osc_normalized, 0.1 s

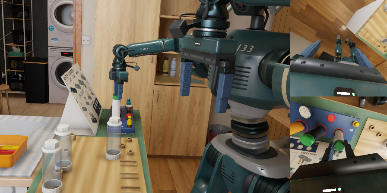R 240 -579 167, 0 0 -100, -6 100 0, 33. L 362 207 374, 0 0 -100, 0 -100 0, 110. Base. Camera 713 658 515, -43 -87 -25, -90 43 7

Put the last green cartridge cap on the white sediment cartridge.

[0.000, 0.000, 0.000, -0.004, -0.002, 0.000, 0.19, 0.000, 0.000, 0.000, 0.000, 0.000, 0.000, -1.00, 0.000, 0.000, 0.000]
